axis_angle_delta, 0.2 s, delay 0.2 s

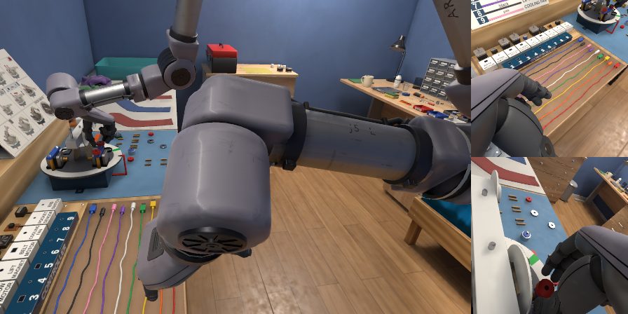R 307 -500 144, 6 -5 -100, -83 -56 -3, 29, tips 14 24 124, 22 68 125, 5 68 125, -11 40 65, -27 38 58. L 180 211 269, -53 -26 -81, -77 55 32, 96, tips 15 12 123, 26 -105 124, 5 -106 125, -16 -106 122, -40 -102 103. Base. Camera 269 486 568, -38 -80 -46, -91 40 5

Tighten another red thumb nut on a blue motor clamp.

right position: 0.0 0.1 0.0; rotation: -0.10 0.02 0.99 47.4; gripper: 2.5; thumb: 0.0 0.4 0.0; index: 0.0 -0.1 0.0; middle: 0.0 -0.2 0.0; ring: 0.0 0.0 0.1; little: 0.0 0.0 0.1
left position: 0.0 0.0 0.0
base: 0.0 0.0 0.0
